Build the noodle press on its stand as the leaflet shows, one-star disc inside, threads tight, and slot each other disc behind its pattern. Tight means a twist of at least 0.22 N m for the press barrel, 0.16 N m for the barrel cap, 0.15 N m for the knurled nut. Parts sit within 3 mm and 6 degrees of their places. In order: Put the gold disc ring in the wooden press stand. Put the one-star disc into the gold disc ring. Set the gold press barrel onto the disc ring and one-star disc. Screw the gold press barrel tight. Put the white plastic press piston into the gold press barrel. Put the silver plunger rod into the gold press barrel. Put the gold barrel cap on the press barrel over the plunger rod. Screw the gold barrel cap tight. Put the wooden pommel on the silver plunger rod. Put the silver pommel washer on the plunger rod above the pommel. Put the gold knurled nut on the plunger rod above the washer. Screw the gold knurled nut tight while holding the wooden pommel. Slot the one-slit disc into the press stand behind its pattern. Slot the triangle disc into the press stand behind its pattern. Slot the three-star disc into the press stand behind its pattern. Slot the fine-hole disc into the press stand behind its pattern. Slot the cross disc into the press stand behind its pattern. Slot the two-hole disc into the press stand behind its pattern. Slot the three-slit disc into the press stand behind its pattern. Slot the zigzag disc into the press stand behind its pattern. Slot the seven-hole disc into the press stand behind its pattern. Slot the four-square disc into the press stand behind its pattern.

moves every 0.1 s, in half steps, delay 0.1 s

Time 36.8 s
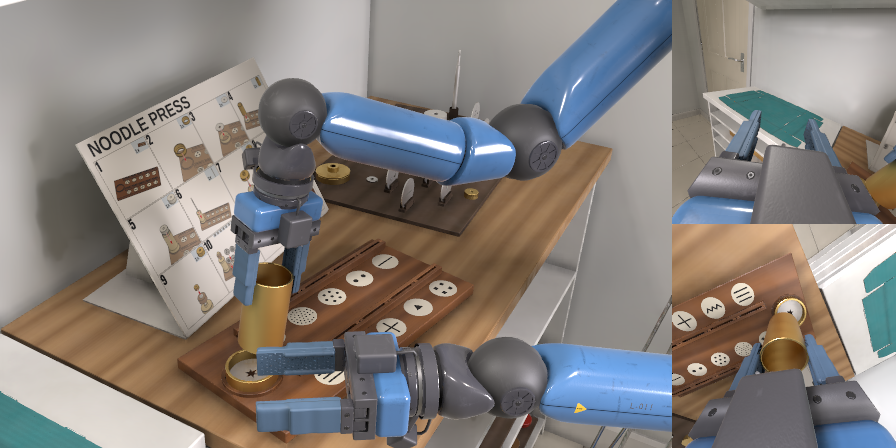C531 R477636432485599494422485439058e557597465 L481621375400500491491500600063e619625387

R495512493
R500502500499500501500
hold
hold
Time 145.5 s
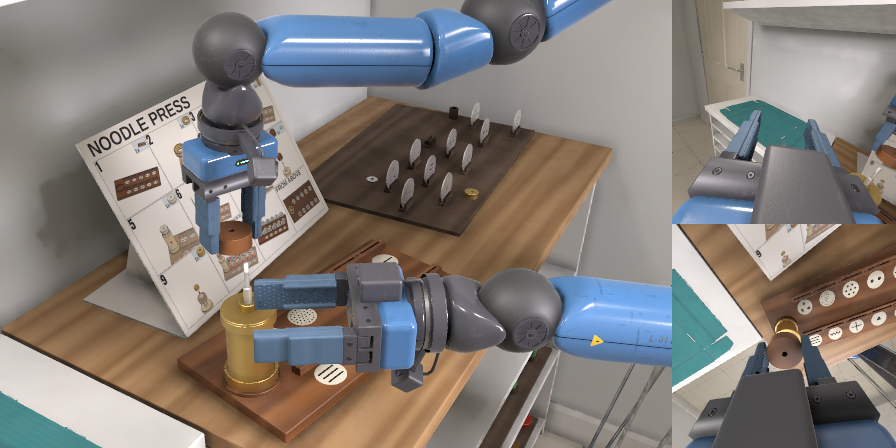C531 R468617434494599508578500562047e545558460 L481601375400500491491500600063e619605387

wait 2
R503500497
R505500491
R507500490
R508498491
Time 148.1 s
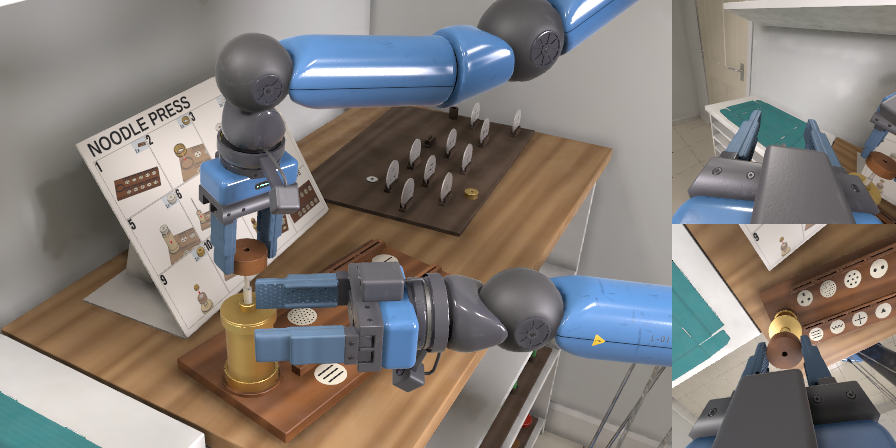C531 R473619427490599512578500562047e550562456 L481601375400500491491500600063e619605387

hold
hold
hold
hold
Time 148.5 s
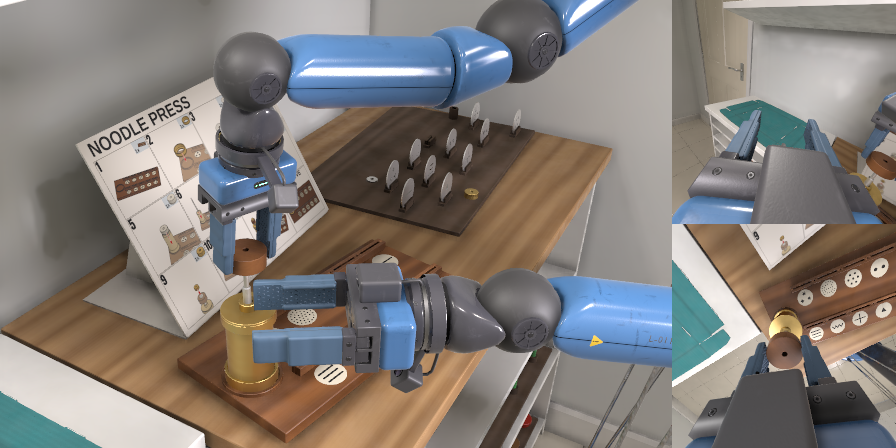C531 R473619427491599511578500562047e550562456 L481601375400500491491500600063e619605387

R503492500504500501500
R500486500
hold
R500496500
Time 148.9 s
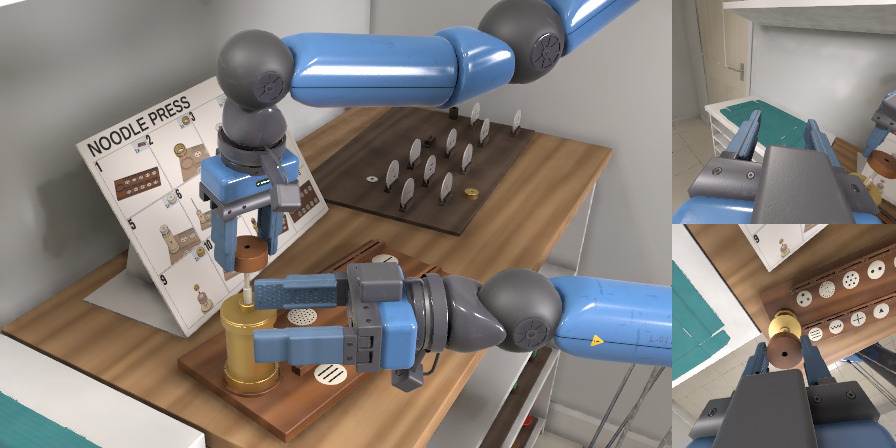C531 R473617427490599513578500562047e550562455 L481601375400500491491500600063e619605387

hold
hold
R487490520496500499500
R472484540493500496500
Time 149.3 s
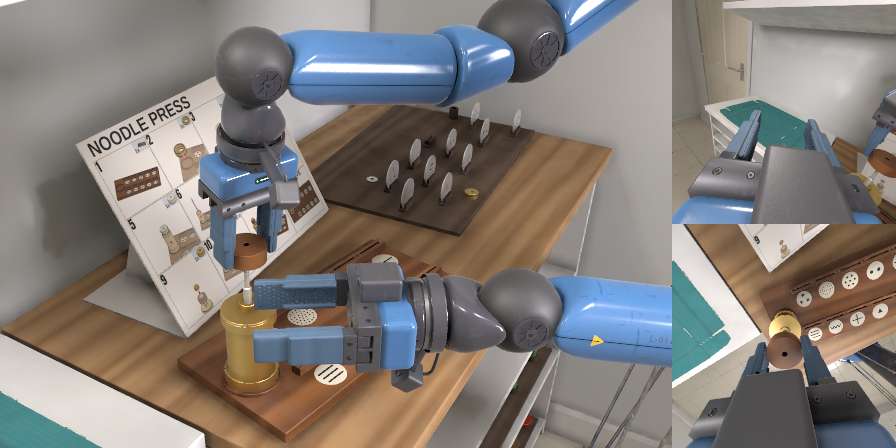C531 R473617427490599513578499562047e550562455 L481601375400500491491500600063e619605387

R475496537493500496500
R485510522497500497500
R495512509
R500502500
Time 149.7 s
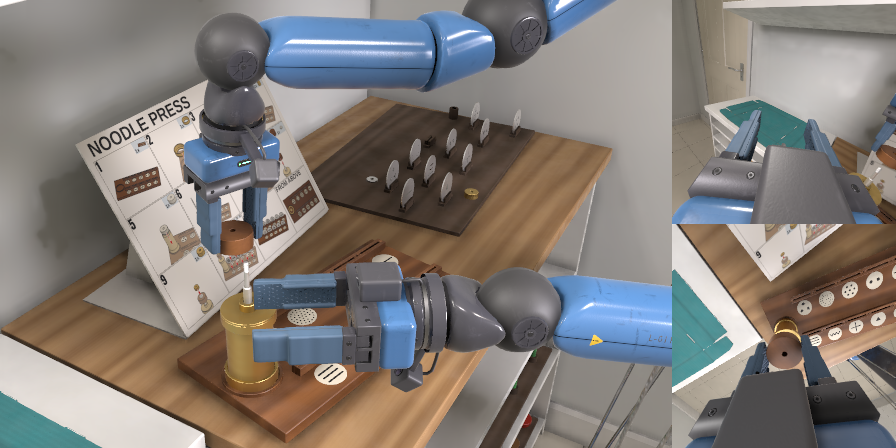C531 R468617434493599509578500562047e546559460 L481601376400500491491500600063e619605387

hold
hold
hold
hold
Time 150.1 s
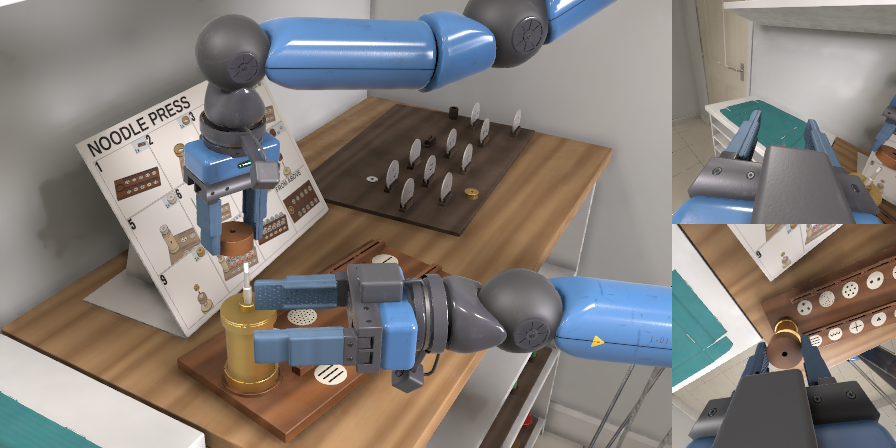C531 R468617433493599509578500562047e546559460 L481601375400500491491500600063e619605387

hold
hold
hold
R503498497
R504500493
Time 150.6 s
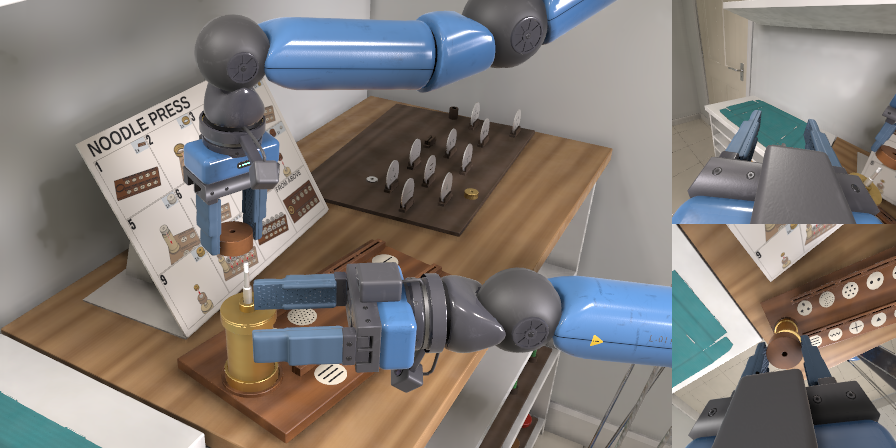C531 R468617434493599509578500562047e546559460 L481601375400500491491500600063e619605387

R507500490
R508500491
R507500493
R505500491
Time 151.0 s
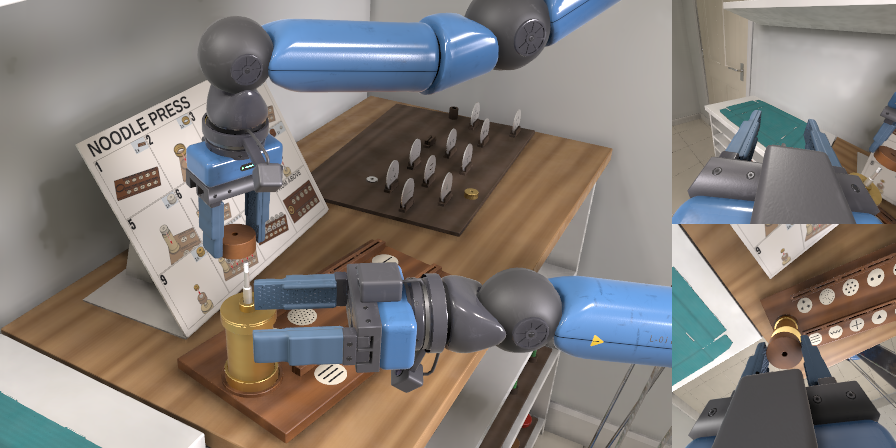C531 R469617432493599509578500562047e547560459 L481601375400500491491500600063e619605387

R505498491
R507498493
R507500493
R508500491
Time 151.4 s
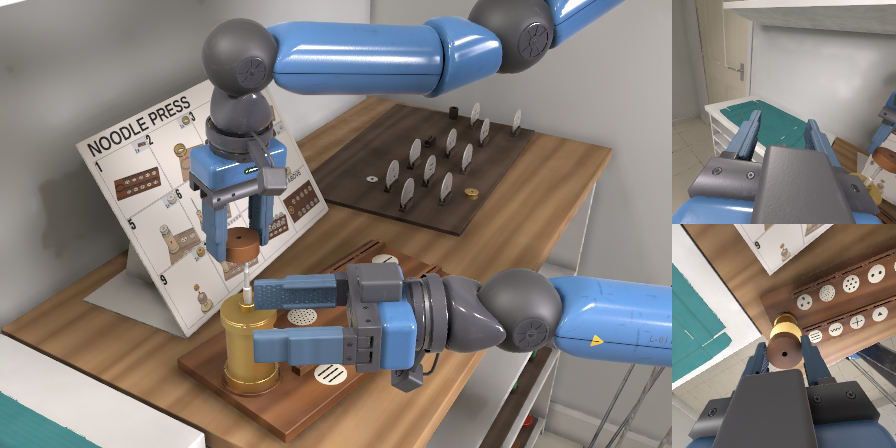C531 R470617430493599509578500562047e547560458 L481601375400500491491500600063e619605387

R505500491
R505500491
R505502494
R504506496
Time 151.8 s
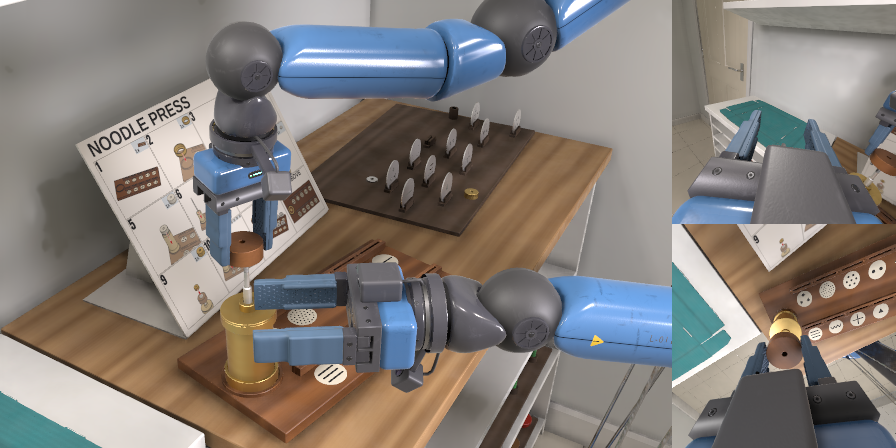C531 R472617428493599509578500562047e548561457 L481601375400500491491500600063e619605387

R501508499
R500508500
R500508500501500501500
R501508499503500503500
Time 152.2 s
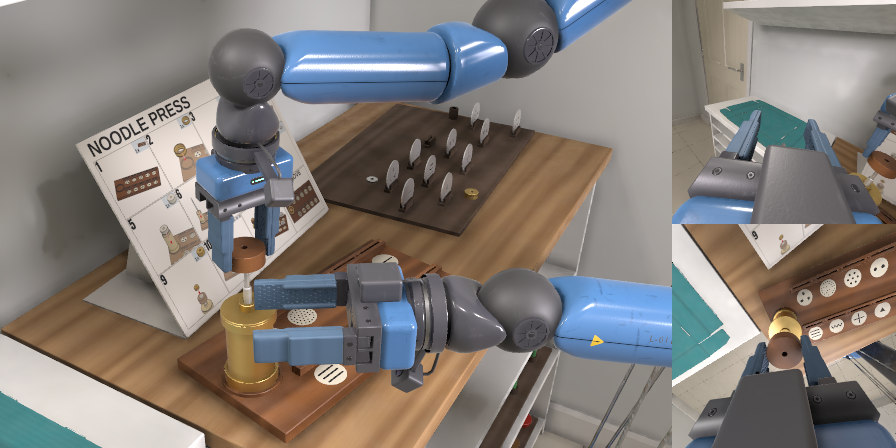C531 R472619428493599509578500562047e548561457 L481601375400500491491500600063e619605387

R503506497504500504500
R503506497506500505500
R501508499
R501510501
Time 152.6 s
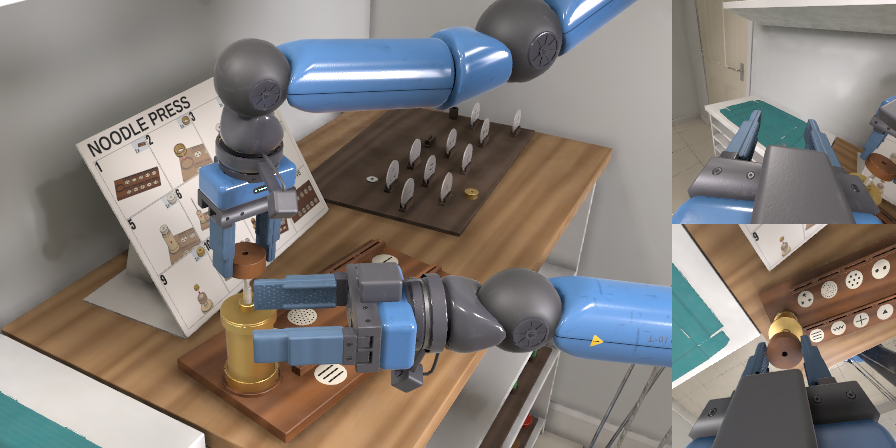C531 R472621427490599513578500562047e550562456 L481601375400500491491500600063e619605387

R501510501499500499500
R499512501496500496500
R499510501494500497500
R500508503494500497500
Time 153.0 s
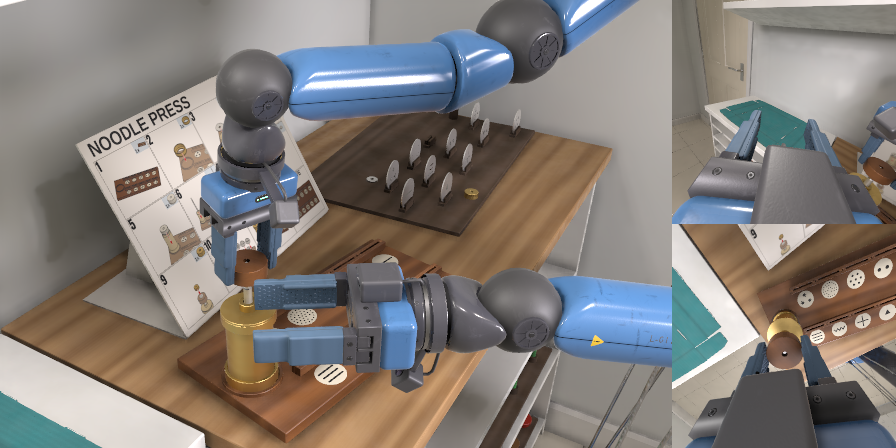C531 R472623427491599512578500562047e549562456 L481601375400500491491500600063e619605387

R499510501496500496500
R499510501
R500510500
R500510500
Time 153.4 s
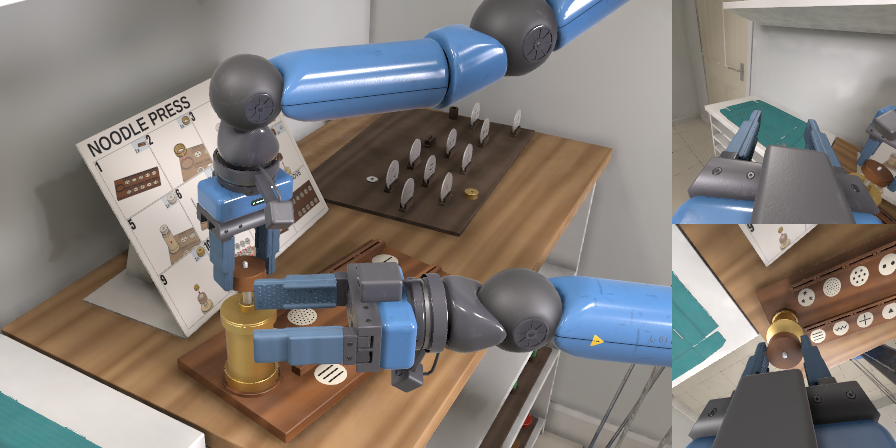C531 R472625428493599509578500562047e548560457 L481601375400500491491500600063e619605387

R500508500500500500514
hold
hold
hold
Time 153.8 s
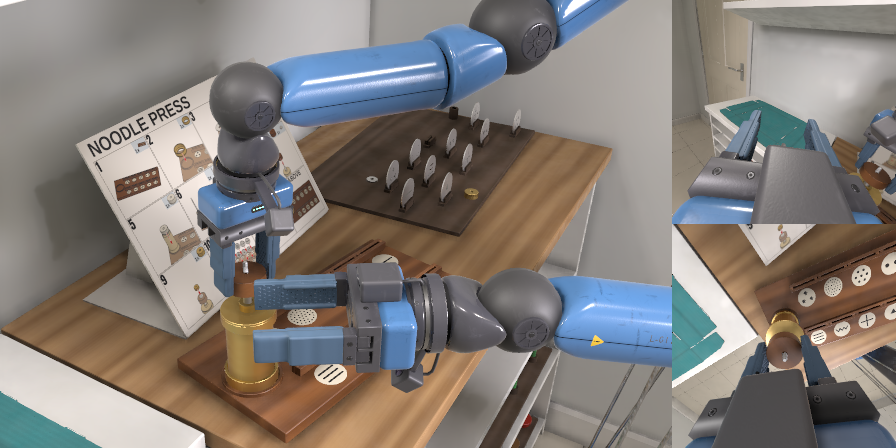C531 R472627428493599509578500562047e548560457 L481601375400500491491500600063e619605387

hold
hold
hold
hold
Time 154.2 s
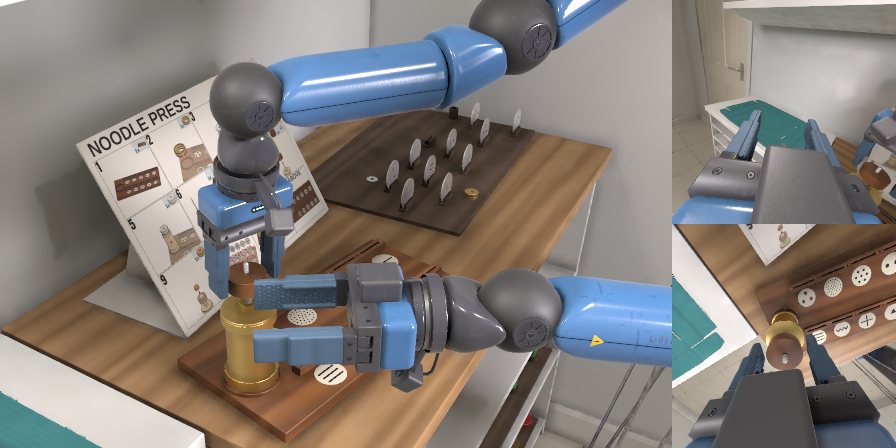C531 R472627428493599509578500562061e548560457 L481601375400500491491500600063e619605387

hold
R500474503
R500450508
R503448524
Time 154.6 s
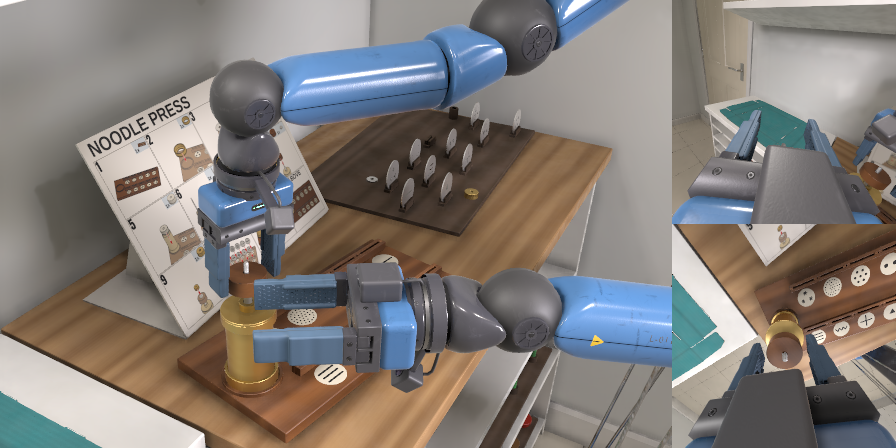C531 R472625428493599509578500562061e548561457 L481601375400500491491500600063e619605387

R508462545499500499497
R511484575
R513504598499500499500
R515516611
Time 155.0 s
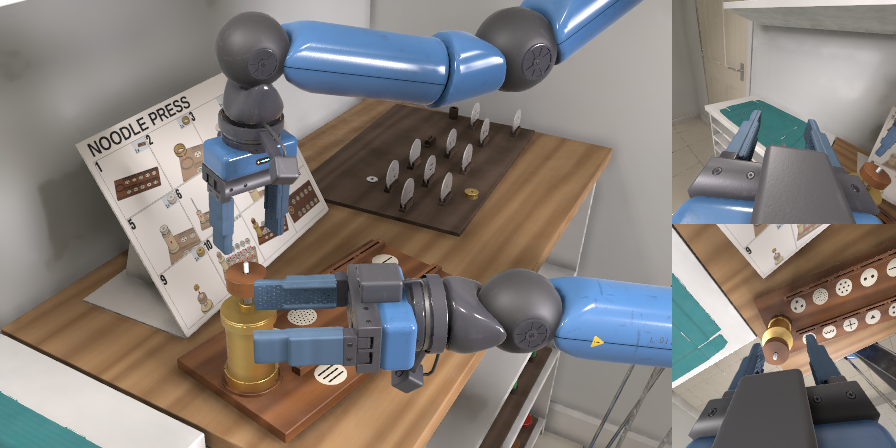C531 R473617437493599508578500562061e551568463 L481601375400500491491500600063e619605387

R516520617499500499500
R516522617500500497496
R517522615500502497493
R518522614499502499500
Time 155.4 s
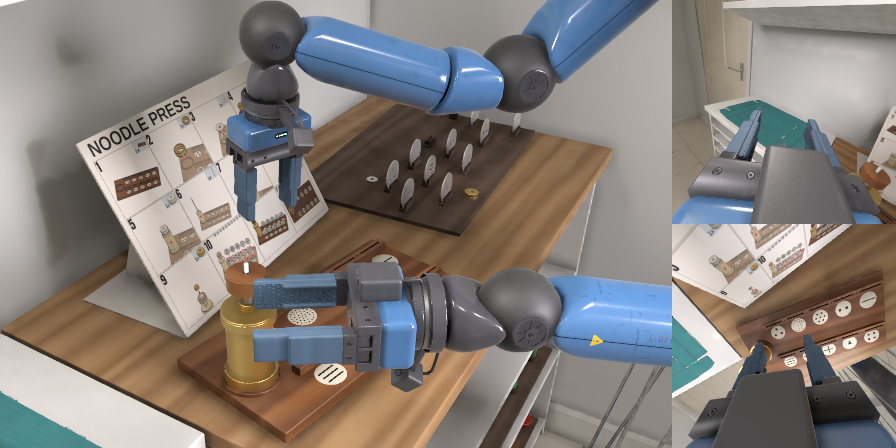C531 R477621463494600506578500562054e556580476 L481601376400500491491500600063e619605387

R521524614
R524526611500500497500
R527528611500500497496
R528530609499500499500
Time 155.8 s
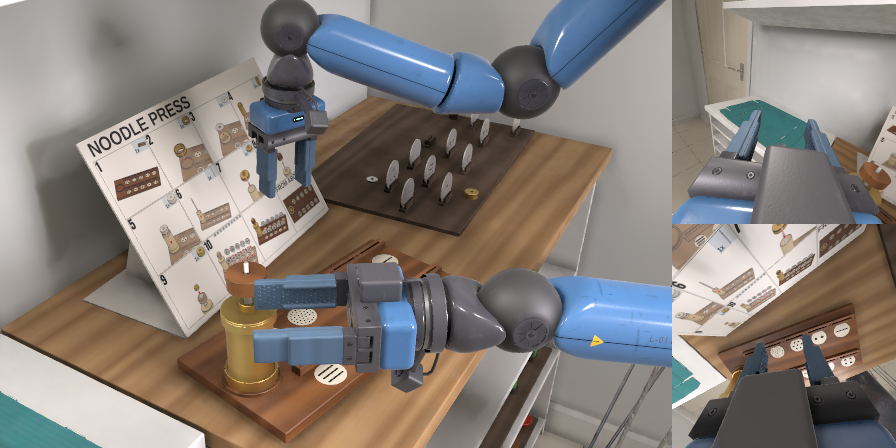C531 R481625484495600505579501562051e562586488 L481601375400500491491500600063e619605387

R532532607499502499500
R533534606
R536536603499500499496
R540538601
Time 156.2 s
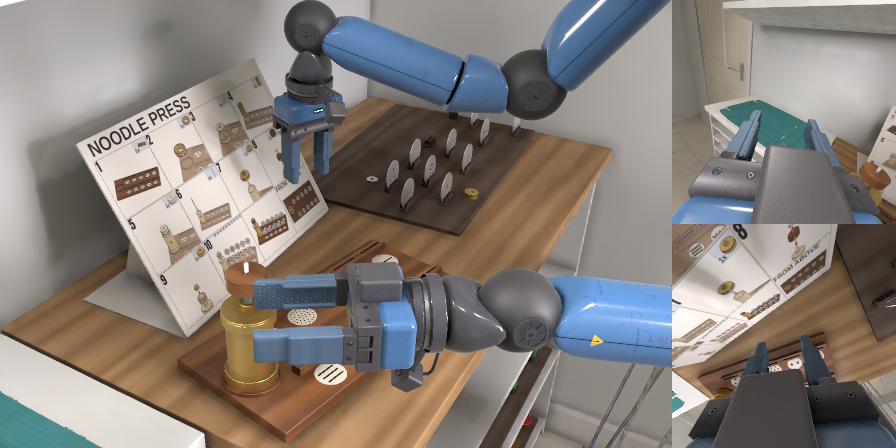C531 R488633511497600504579500561047e568591498 L481601375400500491491500600063e619605387

R543540601499502499497
R544540600
R547542600
R550544600500500497500
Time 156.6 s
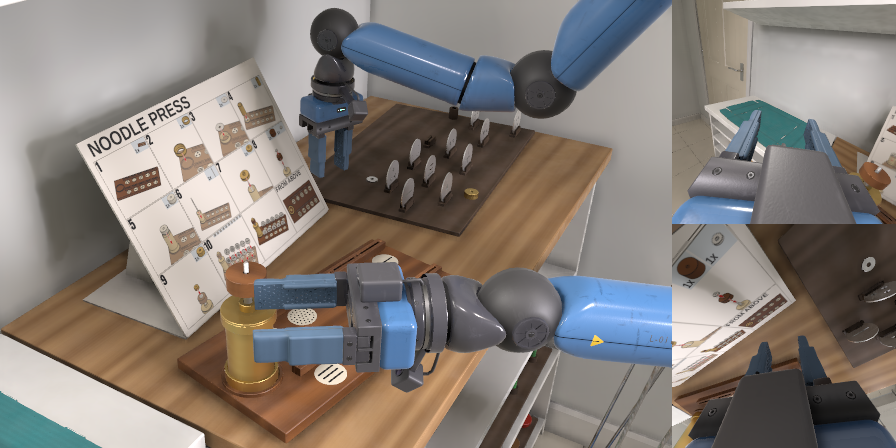C531 R497642534497600502580501561040e574593507 L481601375400500491491500600063e619605387

R549542598500500497496
R547542597499500499500
R547542597
R544538589
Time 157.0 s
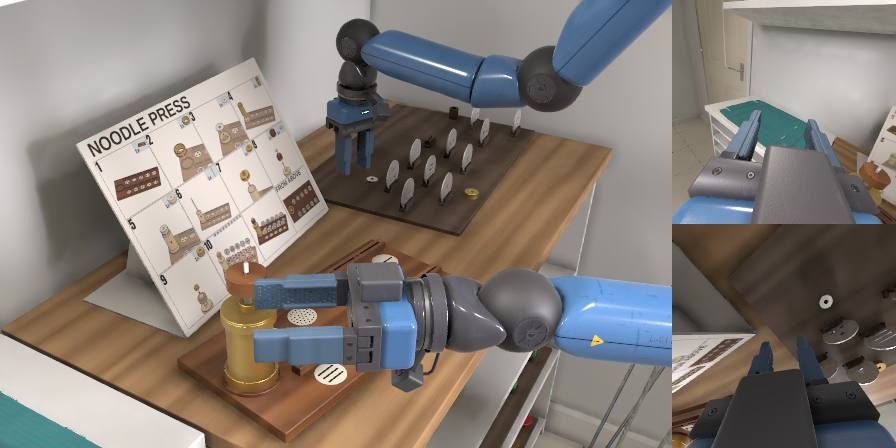C531 R508652555499600501579500561036e578594515 L481601375400500491491500600063e619605387

R538536575500502500500
R525534547
R512528522501500499500
R505516507
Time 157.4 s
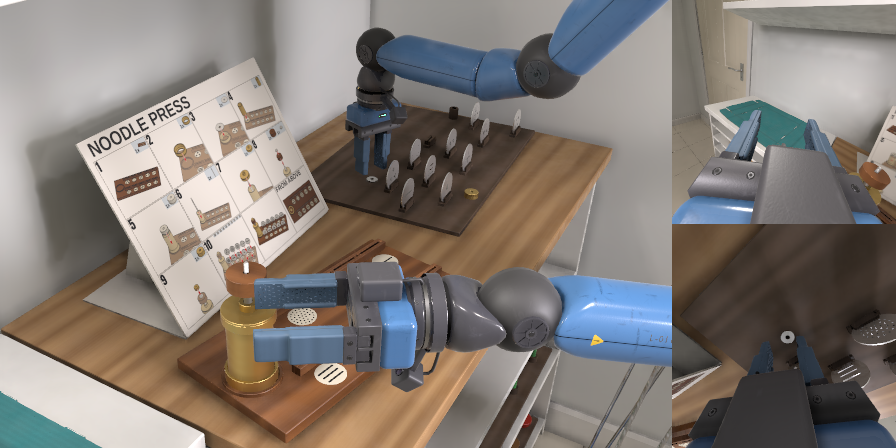C531 R516660572499600500580501560036e579591523 L481601376400500491491500600063e619605387

hold
hold
hold
hold
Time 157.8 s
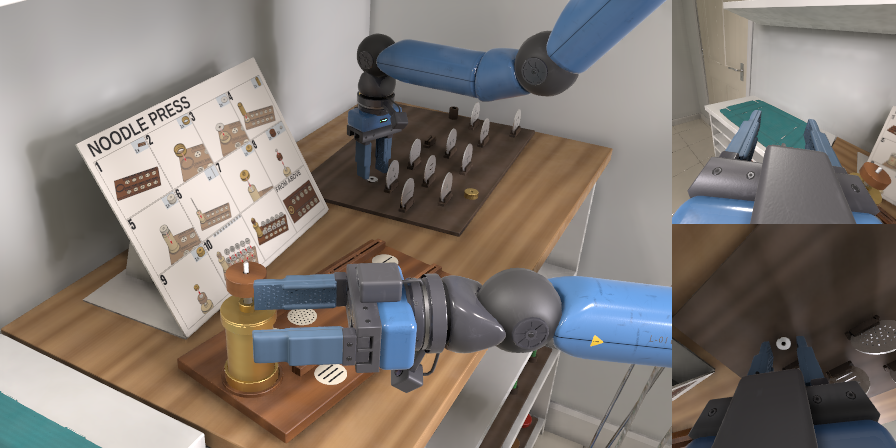C531 R517663572500600500580500560036e579591523 L481601375400500491491500600063e619605387

hold
hold
R499508499
R499516499
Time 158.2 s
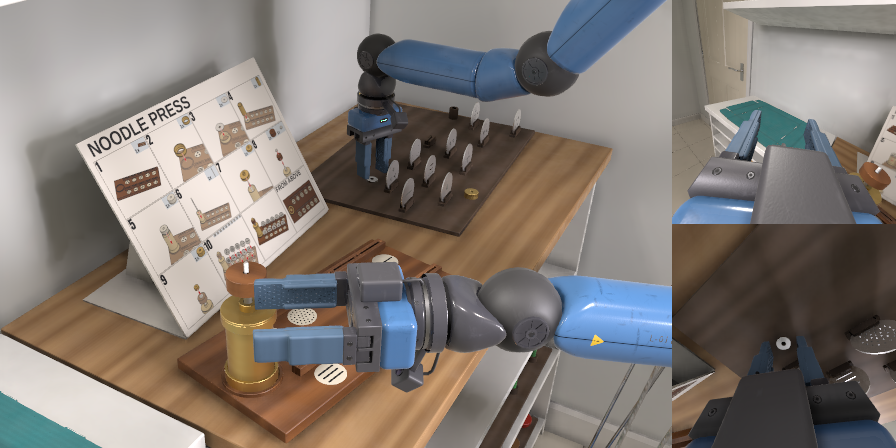C531 R517663572500600501580500560036e579591523 L481601375400500491491500600063e619605387

R500516500
R501514499500500500474
hold
hold
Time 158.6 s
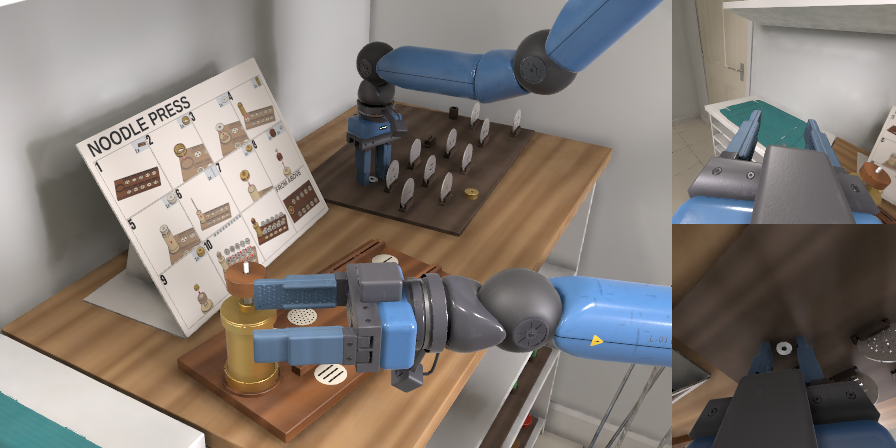C531 R516666572500600500580500560036e578590524 L481601375400500491491500600063e619605387

hold
hold
hold
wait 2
R500474497
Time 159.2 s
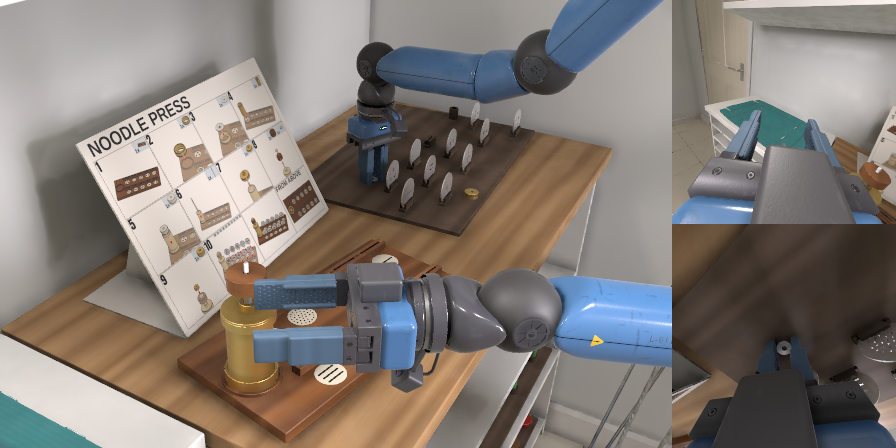C531 R516666572500600500580500560021e578590524 L481601375400500491491500600063e619605387

R498446493
R493434478
R487438458
R475450429
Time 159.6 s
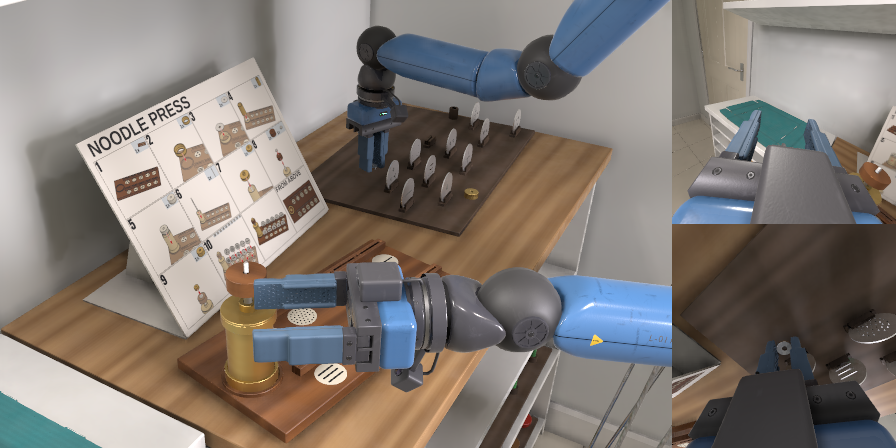C531 R516657570499600501580500560021e580592521 L481601375400500491491500600063e619605387

R468460404
R465466390
R463470386
R463470386497498500500
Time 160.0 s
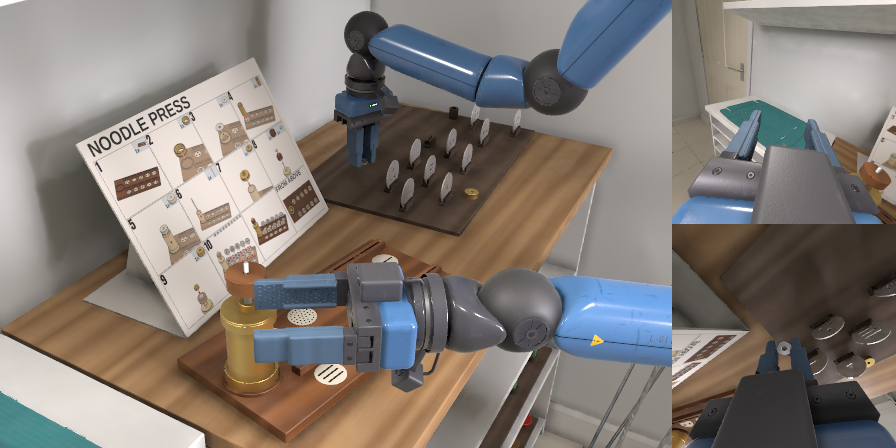C531 R509647551500600501580500560021e580595513 L481601375400500491491500600063e619605387

R465470384
R465470384
R463470386
R462470387
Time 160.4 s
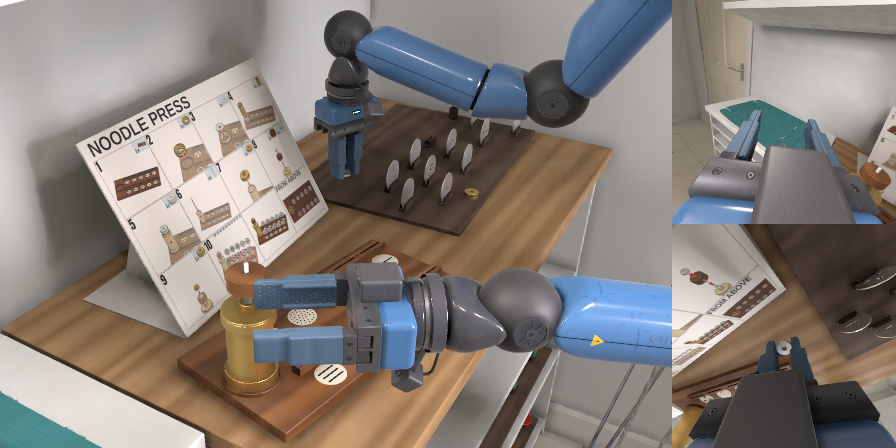C531 R501641526500600500579500561021e577596504 L481601375400500491491500600063e619605387

R463470386
R463468386500498500500
R463468386
R462468387
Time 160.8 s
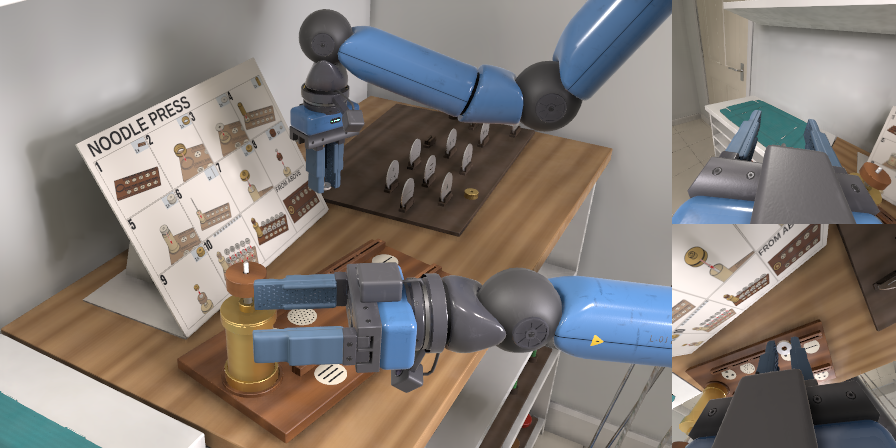C531 R493634501500600501579500561021e571593495 L481601375400500491491500600063e619605387

R462470387
R462470387
R465468387
R465468387
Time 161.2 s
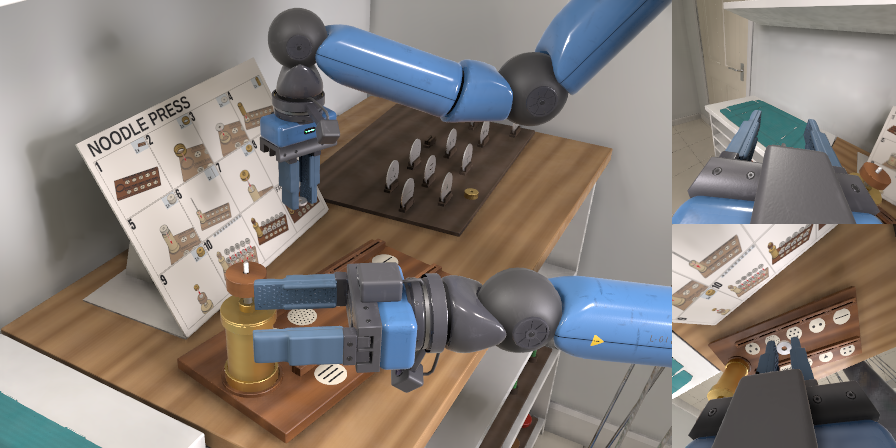C531 R485627476500600501579500561021e562586484 L481601375400500491491500600063e619605387

R463468388
R462468387499498501500
R463468388
R468472395
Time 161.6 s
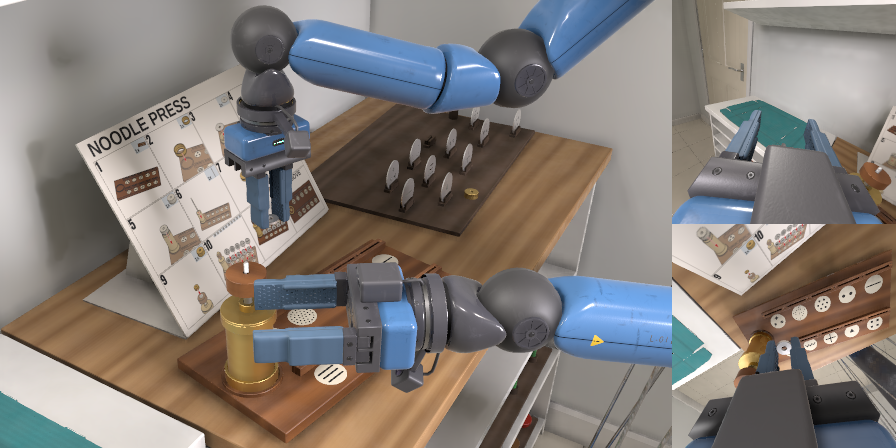C531 R477621451500600501579500562020e553575472 L481601375400500491491500600063e619605387

R472476409
R480494441
R490510475
R497514494
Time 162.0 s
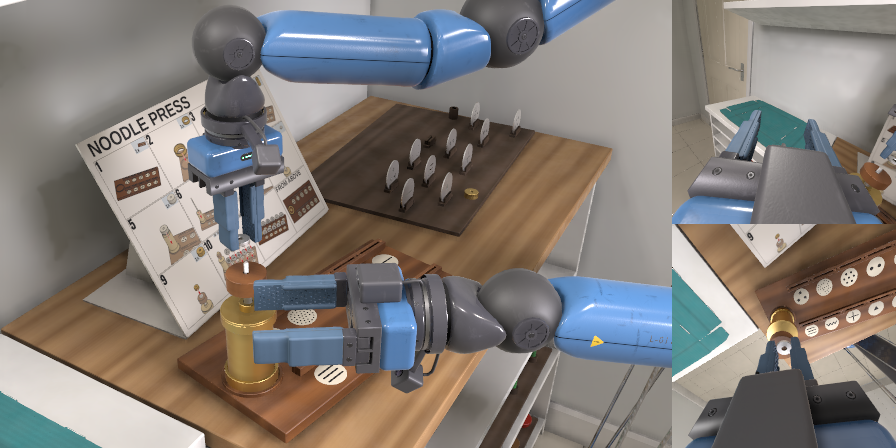C531 R471616431500600501578500562020e545558461 L481601375400500491491500600063e619605387

hold
hold
hold
hold
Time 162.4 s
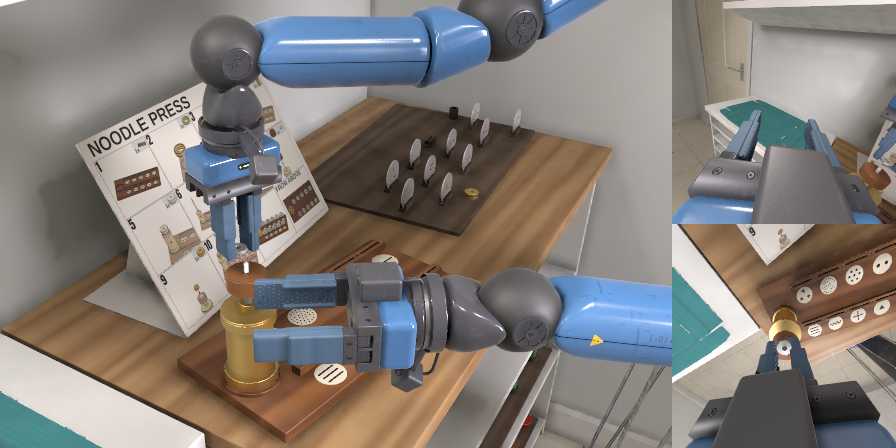C531 R470618431499600500578500562021e545558461 L481601375400500491491500600063e619605387

hold
hold
hold
hold
R503498497
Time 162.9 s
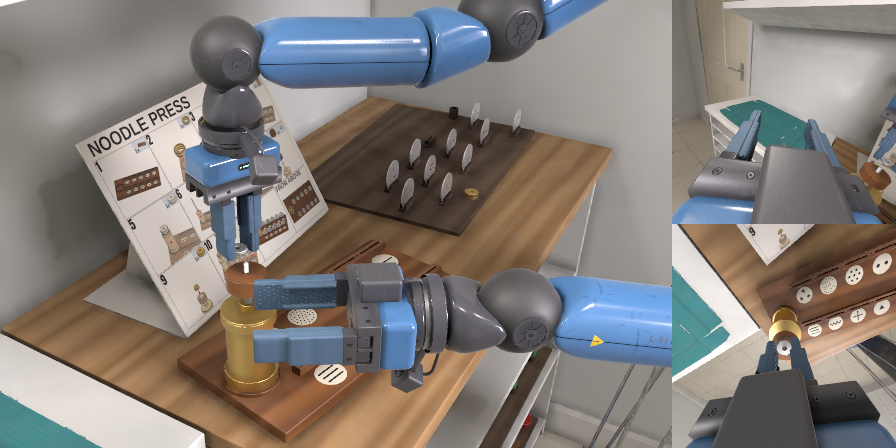C531 R470618431499600500578500562021e545558461 L481601375400500491491500600063e619605387

R504498493
R507500490
R508500491
R507500493
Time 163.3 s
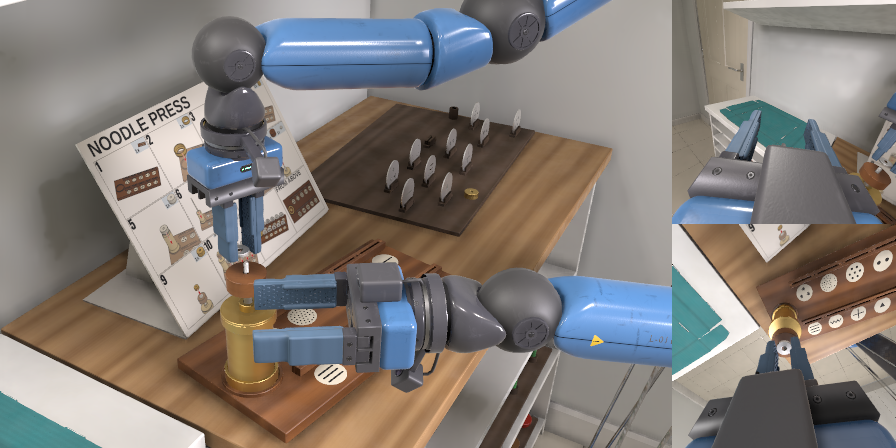C531 R471618429499600500578500562021e545558460 L481601375400500491491500600063e619605387

R505500491
R505500491
R505502494
R504504496
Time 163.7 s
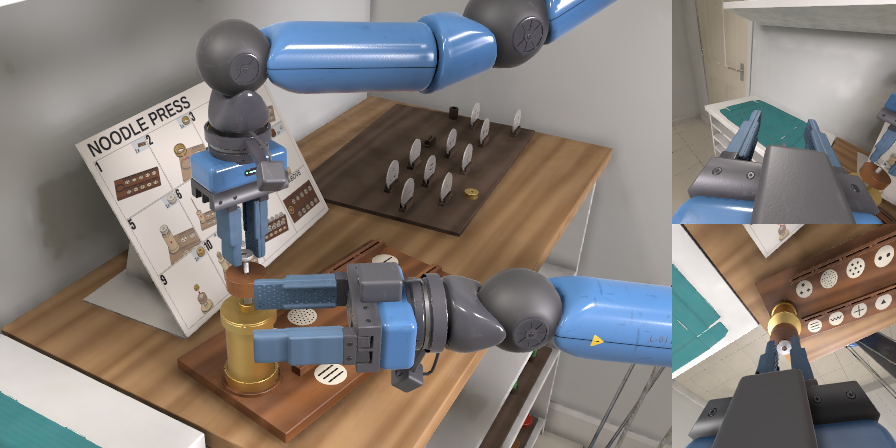C531 R472618427499600500578500562021e546559459 L481601375400500491491500600063e619605387

R503508497
R501510499
R500510500
R500510500
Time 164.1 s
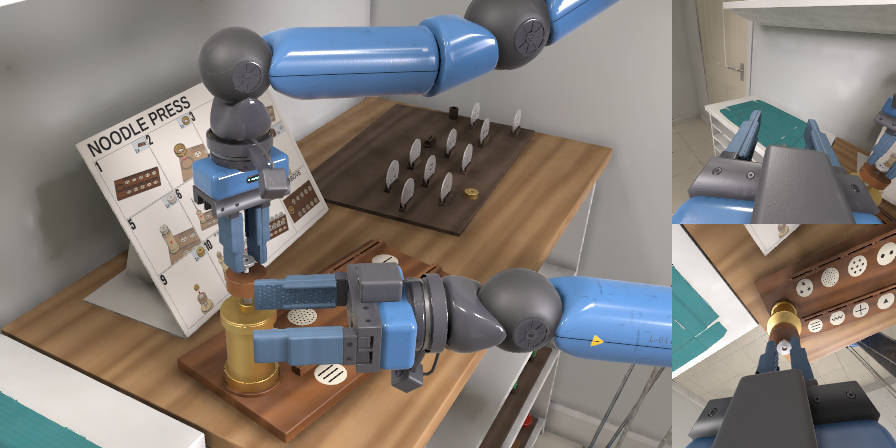C531 R473620427499600500578500562021e546559459 L481601375400500491491500600063e619605387

R500510500
R500510500
R501510501
R501506501
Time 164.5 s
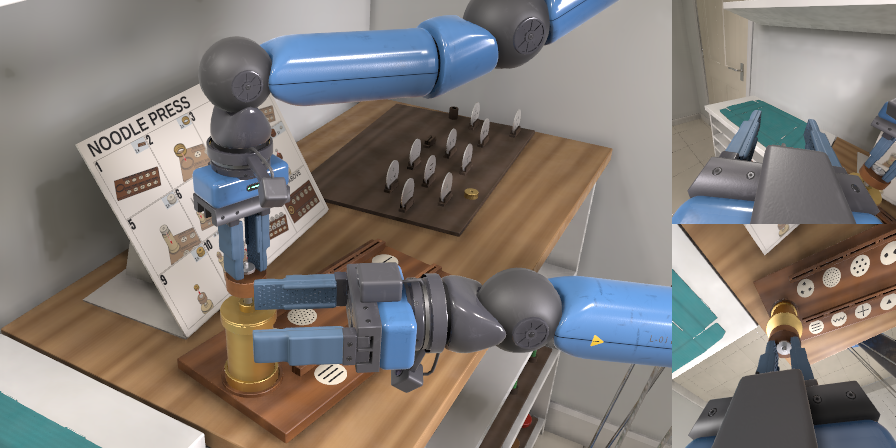C531 R473623427499600500578500562021e546559459 L481601375400500491491500600063e619605387

R500502500
hold
hold
R501500499500500500513
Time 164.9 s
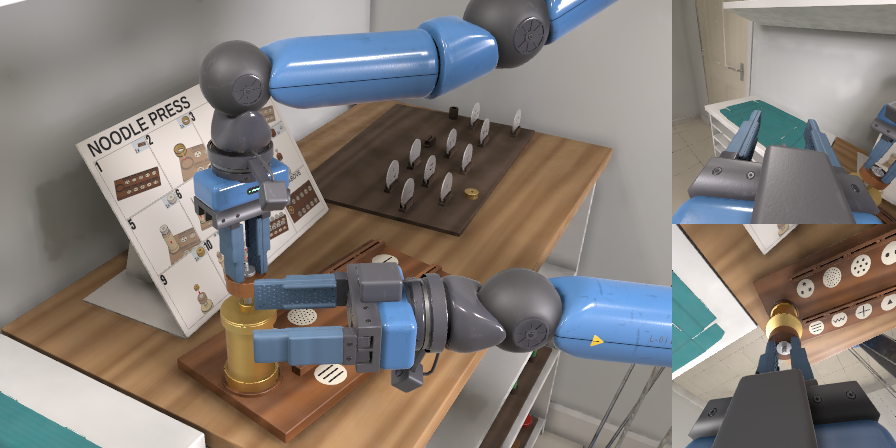C531 R473623427499600500578500562021e546559459 L481601375400500491491500600063e619605387

hold
hold
hold
hold
hold
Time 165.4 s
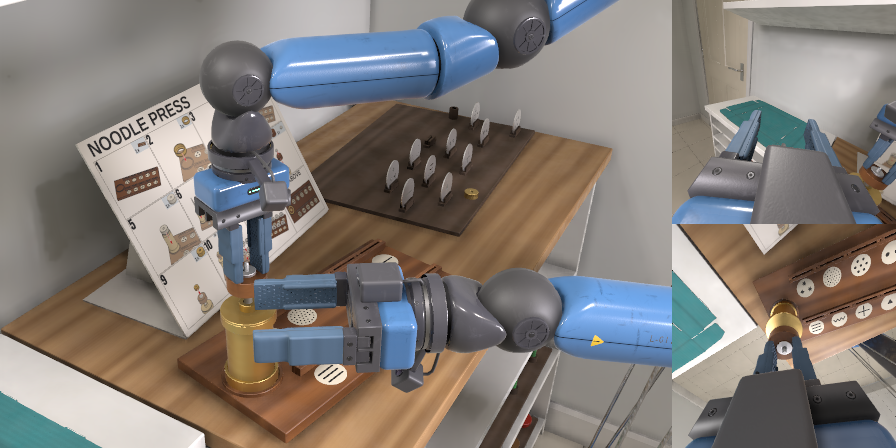C531 R473623427499600500578500562032e546559459 L481601375400500491491500600063e619605387

hold
hold
R503478506500498500500
R509458517500494500500
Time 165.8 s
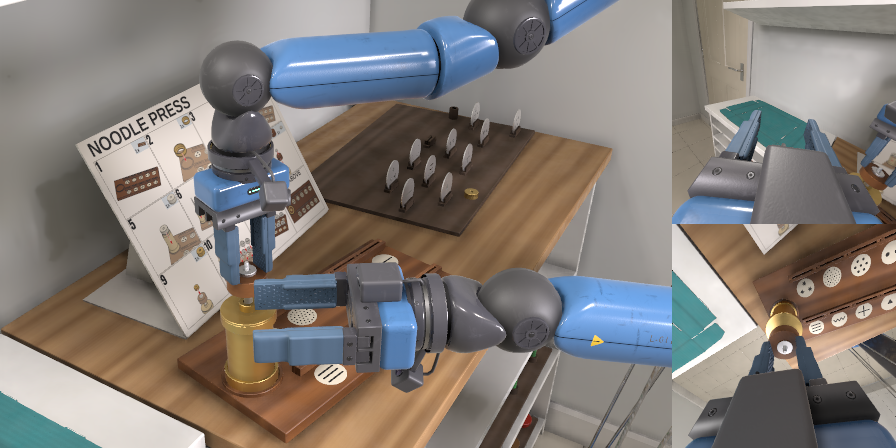C531 R473623427500600500578500562034e546559459 L481601375400500491491500600063e619605387

R523468537499488501500
R537488555499482504500
R547498570499478504500
R555504582499474507500
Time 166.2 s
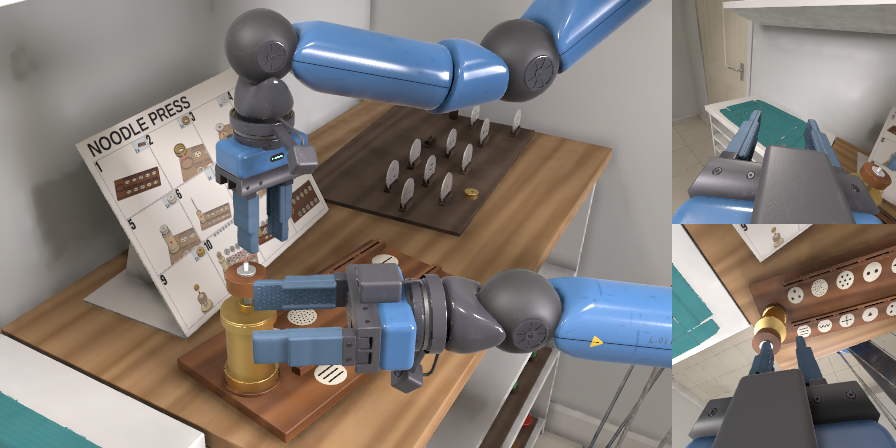C531 R479617436497600499571503570034e552571464 L481601375400500491491500600063e619605387

R561510591499470510500
R566514597501468514500
R566514600504466514500
R567514602505466513500
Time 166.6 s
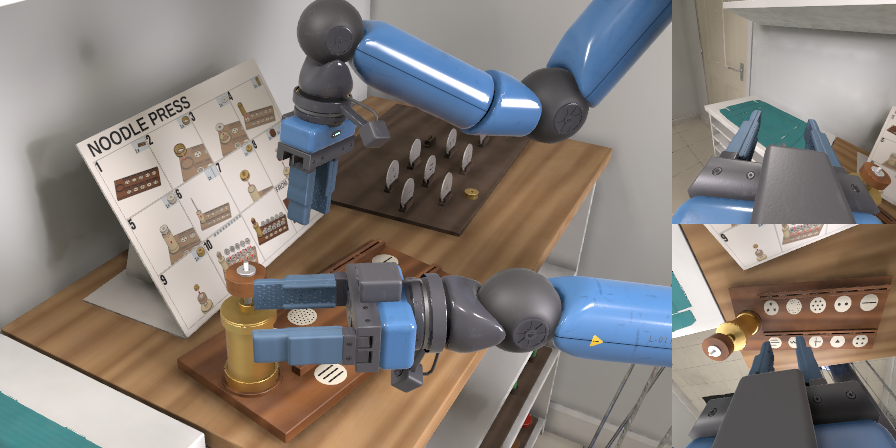C531 R490619453489599497556509583034e568589476 L481601375400500491491500600063e619605387

R567514602505468513500
R569516603509468511500
R569518603512468508503
R569522603513468504500
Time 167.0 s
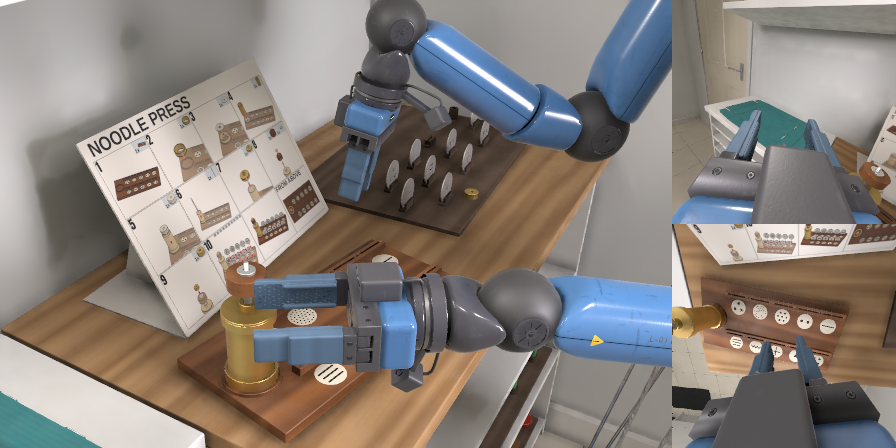C531 R505622475480598497533510594034e587601487 L481601375400500491491500600063e619605387

R569524600513468498500
R569526600513468495500
R570528601512468492500
R570530601514468491500
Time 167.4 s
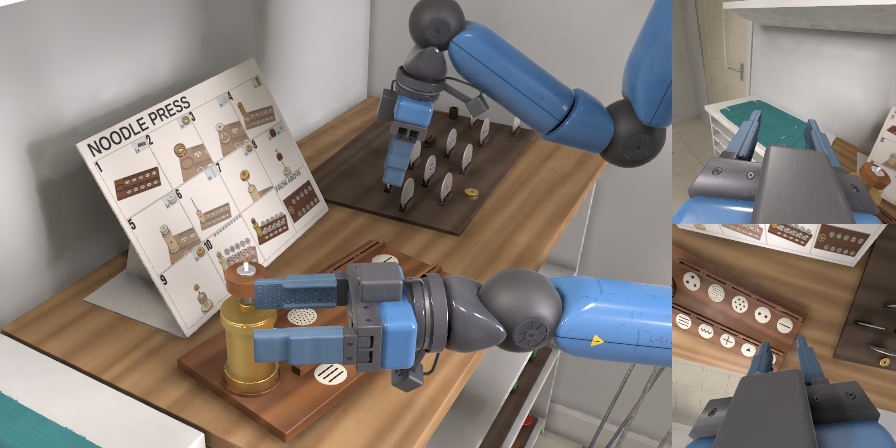C531 R520626497480598500509502600037e602606492 L481601375400500491491500600063e619605387

R570532601512466490500
R571536600509466487500
R570536599506468484500
R571538597503468484500
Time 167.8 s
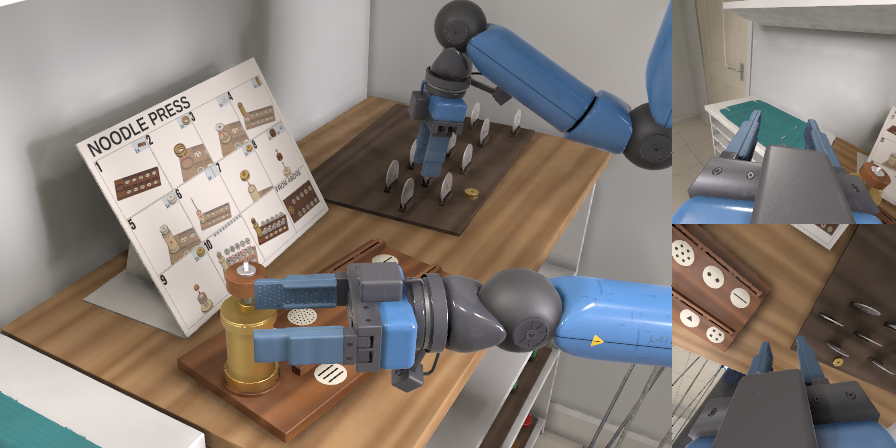C531 R535633518486599503484495598037e613607494 L481601375400500491491500600063e619605387

R571538597501466484500
R571538597498466485500
R570540596498468487500
R564544588498470493500
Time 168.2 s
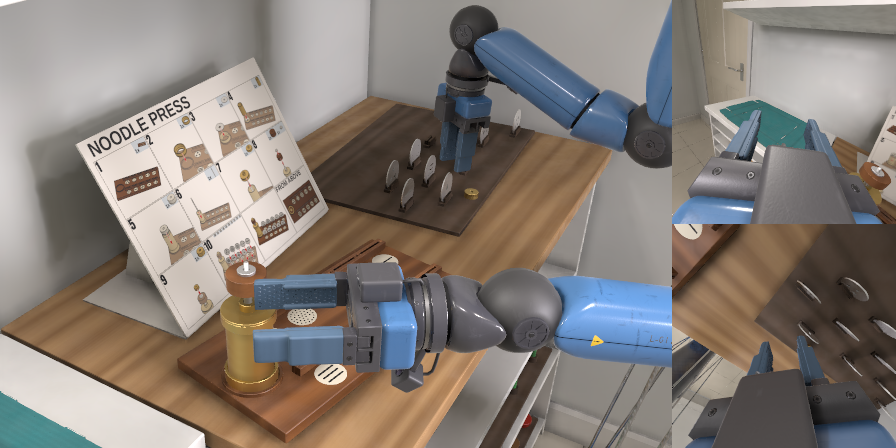C531 R552642542498600500456499590037e614607495 L481601375400500491491500600063e619605387

R553548575500474497500
R538554553501482499500
R521558530503490500500
R509554514
